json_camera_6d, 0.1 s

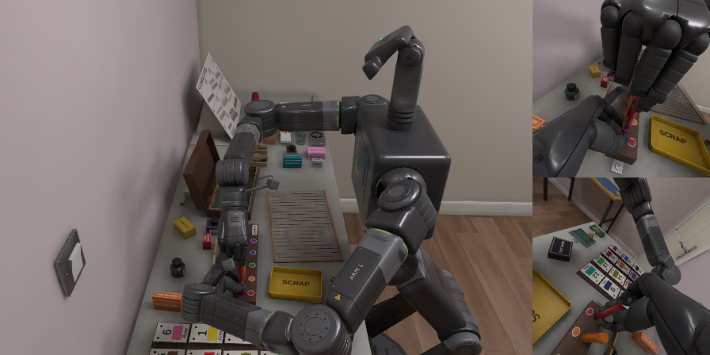R -64 208 1165, -1 83 55, 9 55 -83, 1, tips 15 36 124, 16 60 125, 7 45 63, -10 43 56, -22 42 51. L -70 282 1211, 64 36 68, 49 49 -72, 2, tips 15 -36 124, 16 -61 125, 6 -45 62, -10 -43 56, -22 -42 51. Base. Camera 980, 2 -83 -56
{"right": {"position": [-0.064, 0.208, 1.165], "rotation": [0.996, -0.035, 0.080, 0.087, 0.551, -0.830], "gripper": 0.001, "thumb": [0.015, 0.036, 0.124], "index": [0.016, 0.060, 0.125], "middle": [0.007, 0.045, 0.063], "ring": [-0.010, 0.043, 0.056], "little": [-0.022, 0.042, 0.051]}, "left": {"position": [-0.070, 0.282, 1.211], "rotation": [0.594, -0.793, -0.136, 0.490, 0.491, -0.720], "gripper": 0.002, "thumb": [0.015, -0.036, 0.124], "index": [0.016, -0.061, 0.125], "middle": [0.006, -0.045, 0.062], "ring": [-0.010, -0.043, 0.056], "little": [-0.022, -0.042, 0.051]}, "base": [0.000, 0.000, 0.000]}

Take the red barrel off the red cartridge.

{"right": {"position": [-0.064, 0.206, 1.164], "rotation": [0.998, -0.025, 0.065, 0.068, 0.552, -0.831], "gripper": 0.000, "thumb": [0.017, 0.047, 0.121], "index": [0.017, 0.049, 0.122], "middle": [0.007, 0.045, 0.062], "ring": [-0.010, 0.044, 0.056], "little": [-0.022, 0.042, 0.051]}, "left": {"position": [-0.070, 0.282, 1.211], "rotation": [0.594, -0.793, -0.136, 0.490, 0.491, -0.720], "gripper": 0.000, "thumb": [0.016, -0.046, 0.121], "index": [0.017, -0.051, 0.122], "middle": [0.006, -0.045, 0.063], "ring": [-0.010, -0.044, 0.055], "little": [-0.022, -0.042, 0.051]}, "base": [0.000, 0.000, 0.000]}
